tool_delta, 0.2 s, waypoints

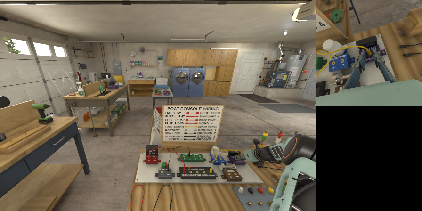R 570 614 617, 1 75 66, 100 0 -2, 26. Base. Camera 682, 0 34 94, 100 0 0

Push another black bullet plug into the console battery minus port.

R503500491500500500500 B500500500
